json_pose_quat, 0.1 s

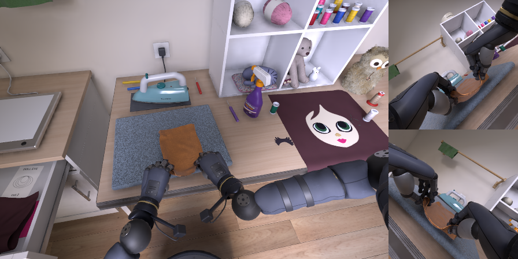R 450 -16 796, 53 32 -79, 68 40 62, 0, tips 14 42 126, 23 52 126, 2 49 127, -13 47 122, -28 49 110. L 422 83 798, 69 -14 -71, -69 14 -71, 0, tips 15 -44 122, 22 -56 125, 4 -55 124, -13 -51 122, -27 -53 110. Base. Head 0 50. Camera 127 0 1367, 64 0 -76, 0 -100 0
{"right": {"position": [0.450, -0.016, 0.796], "rotation": [0.160, 0.467, 0.822, 0.285], "gripper": 0.000, "thumb": [0.014, 0.042, 0.126], "index": [0.023, 0.052, 0.126], "middle": [0.002, 0.049, 0.127], "ring": [-0.013, 0.047, 0.122], "little": [-0.028, 0.049, 0.110]}, "left": {"position": [0.422, 0.083, 0.798], "rotation": [0.242, -0.585, 0.715, -0.297], "gripper": 0.000, "thumb": [0.015, -0.044, 0.122], "index": [0.022, -0.056, 0.125], "middle": [0.004, -0.055, 0.124], "ring": [-0.013, -0.051, 0.122], "little": [-0.027, -0.053, 0.110]}, "base": [0.000, 0.000, 0.000], "head": [-0.001, 0.870]}

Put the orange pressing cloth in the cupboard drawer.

{"right": {"position": [0.454, -0.016, 0.811], "thumb": [0.019, 0.076, 0.110], "index": [0.018, 0.032, 0.118], "middle": [0.005, 0.038, 0.121], "little": [-0.028, 0.050, 0.110]}, "left": {"position": [0.427, 0.085, 0.813], "rotation": [0.237, -0.591, 0.715, -0.290], "thumb": [0.018, -0.063, 0.112], "index": [0.020, -0.042, 0.119], "middle": [0.004, -0.050, 0.122]}}
